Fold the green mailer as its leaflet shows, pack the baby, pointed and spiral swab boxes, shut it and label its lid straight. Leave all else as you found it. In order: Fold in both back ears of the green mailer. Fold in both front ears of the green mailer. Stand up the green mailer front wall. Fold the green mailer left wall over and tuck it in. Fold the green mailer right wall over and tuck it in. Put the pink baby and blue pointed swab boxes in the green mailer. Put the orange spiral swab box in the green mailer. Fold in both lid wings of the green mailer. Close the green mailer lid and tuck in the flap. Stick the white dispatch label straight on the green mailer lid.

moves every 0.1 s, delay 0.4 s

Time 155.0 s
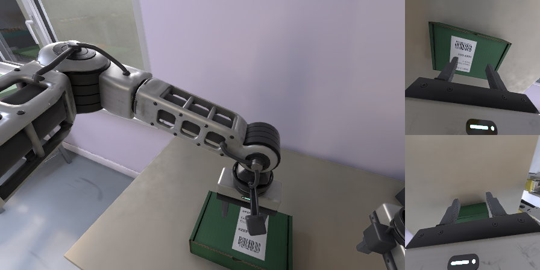C538 R576601283500600500466500406060e625521236 L519598309500600500406500534064e451522321

hold
hold
hold
hold
hold
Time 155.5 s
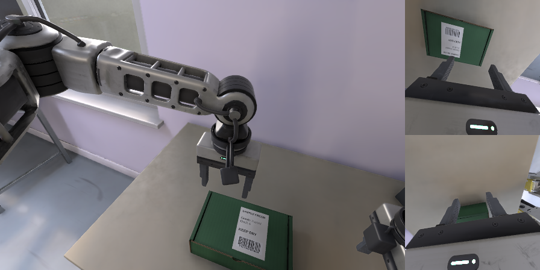C538 R576601283500600500466500406060e625521236 L510586317500600500406500534080e440516320

hold
hold
hold
hold
hold
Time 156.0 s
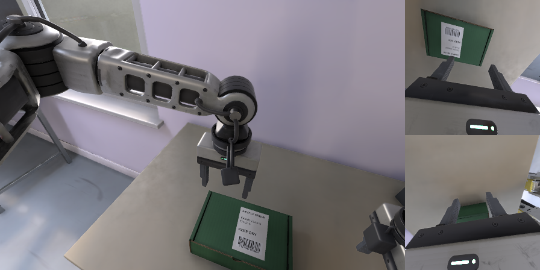C538 R576601283500600500466500406060e625521236 L511586317500600500406500534080e440516320

hold
hold
hold
hold
hold
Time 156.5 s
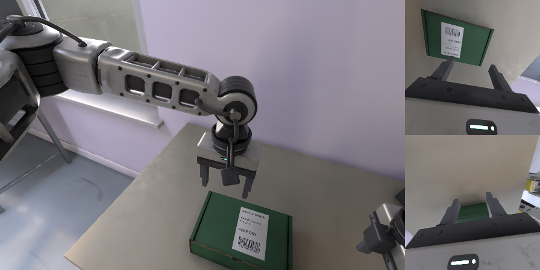C538 R576601283500600500466500406060e625521236 L511586317500600500406500534080e440516320

done
